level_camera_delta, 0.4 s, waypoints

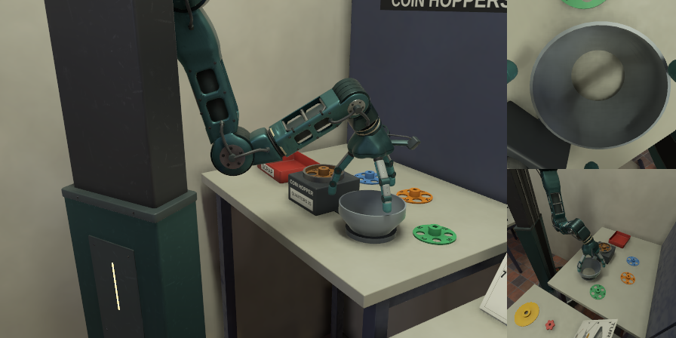R 253 437 1045, 4 100 1, -74 4 -67, 148, tips 0 -84 152, 75 43 151, -74 43 151. Base. Camera 534, -1 34 94, 100 3 0

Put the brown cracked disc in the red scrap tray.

R465468569507480477476t500507500i482489501m518489501 B500500500
